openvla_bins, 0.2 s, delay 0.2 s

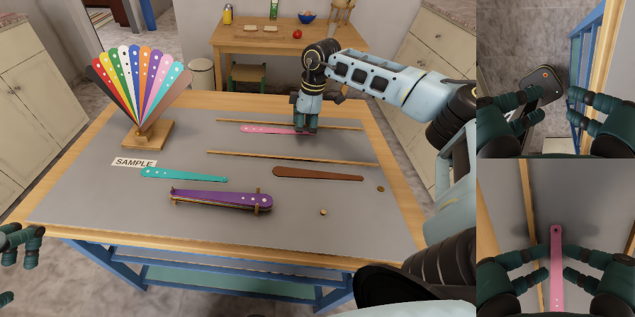R 194 -90 668, 0 68 74, -11 73 -67, 18, tips 19 -17 109, 19 17 109, -19 17 109, -19 -17 109. L -339 188 330, 0 68 74, 13 -73 67, 28, tips 19 22 109, 19 -22 109, -19 -22 109, -19 22 109. Head -24 48. Camera 459, 0 -67 -74

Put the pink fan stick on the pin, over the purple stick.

128 133 133 128 128 128 41 128 128 128 128 128 128 128 128 128 128 128 128 128 128 128 128 128 128 65 128 128 128 128 128 128 128 128 128 128 128 128 128 128
